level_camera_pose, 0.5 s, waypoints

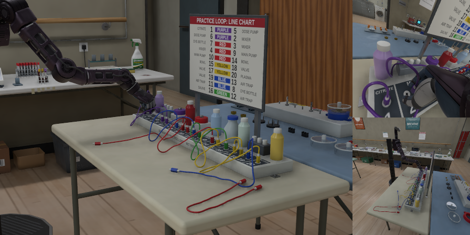R -128 456 2142, 9 93 36, 96 2 -29, 12, tips 12 22 105, 13 56 105, 5 37 62, -8 34 55, -18 33 50. Base. Camera 526, 0 22 97, 100 0 0
R468614785509593536596502471012t500500500i500500500m500500500r500500500l500500500 B500500500

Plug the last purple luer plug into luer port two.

R468614788501590543594514468012
